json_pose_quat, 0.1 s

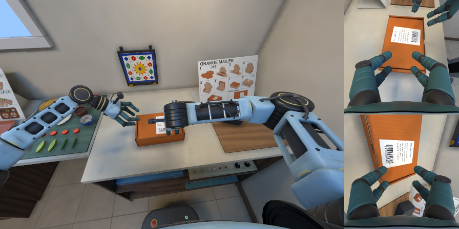R 478 -52 148, 57 0 -82, 82 0 57, 54, tips 18 -37 131, 19 33 131, -19 32 131, -19 -38 131. L 529 117 151, 7 -70 -71, -100 -9 -1, 39, tips 19 28 131, 19 -28 131, -19 -30 131, -19 29 132. Base. Head -8 48. Camera 133 -10 584, 66 -9 -74, -14 -99 0
{"right": {"position": [0.478, -0.052, 0.148], "rotation": [0.210, 0.674, 0.675, 0.213], "gripper": 0.054, "thumb": [0.018, -0.037, 0.131], "index": [0.019, 0.033, 0.131], "middle": [-0.019, 0.032, 0.131], "ring": [-0.019, -0.038, 0.131]}, "left": {"position": [0.529, 0.117, 0.151], "rotation": [0.256, 0.682, -0.623, 0.285], "gripper": 0.039, "thumb": [0.019, 0.028, 0.131], "index": [0.019, -0.028, 0.131], "middle": [-0.019, -0.030, 0.131], "ring": [-0.019, 0.029, 0.132]}, "base": [0.000, 0.000, 0.000], "head": [-0.139, 0.836]}

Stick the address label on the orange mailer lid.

{"right": {"position": [0.473, -0.117, 0.179], "rotation": [0.173, 0.685, 0.686, 0.174], "gripper": 0.050, "thumb": [0.018, -0.034, 0.131], "middle": [-0.019, 0.033, 0.131], "ring": [-0.019, -0.034, 0.131]}, "left": {"position": [0.510, 0.166, 0.187], "rotation": [0.259, 0.680, -0.625, 0.282], "gripper": 0.040, "middle": [-0.019, -0.028, 0.131], "ring": [-0.019, 0.029, 0.131]}}
